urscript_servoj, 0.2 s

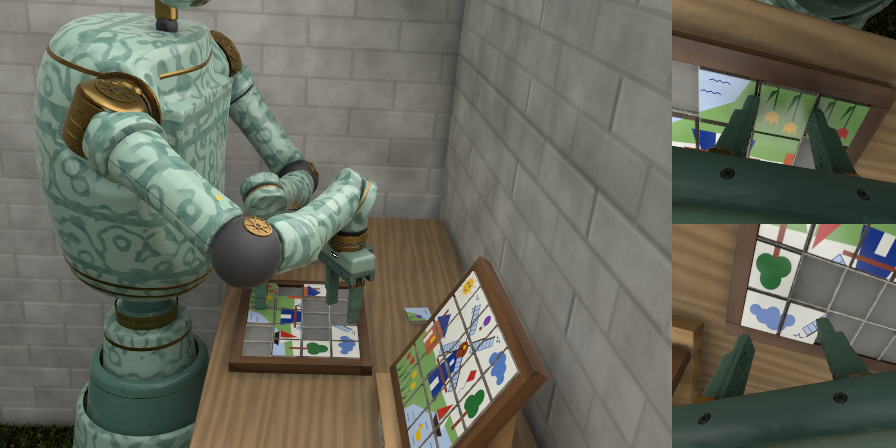R joints 73 33 -85 109 104 -109 -110, 417 -115 876, -1 0 -100, -65 76 0, 60. L joints 43 10 -83 117 91 -137 -22, 245 -13 816, -1 0 -100, -20 98 0, 47. Torso joints 329. Base. Camera 547 -1178 1504, -13 91 -40, 99 16 5
servoj([1.2791, 0.5731, -1.4758, 1.9080, 1.8125, -1.8984, -1.9248]) # right
rq_move(116) # right
servoj([0.7537, 0.1804, -1.4426, 2.0483, 1.5937, -2.3952, -0.3808]) # left
rq_move(146) # left
set_torso([0.329])
set_base([0.000, 0.000, 0.0000])

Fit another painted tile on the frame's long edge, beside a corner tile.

servoj([1.3022, 0.4798, -1.4919, 1.8035, 1.8094, -1.8815, -1.7388]) # right
servoj([0.7534, 0.1803, -1.4418, 2.0467, 1.5921, -2.3933, -0.3837]) # left
rq_move(116) # left
set_base([0.000, 0.000, 0.0001])
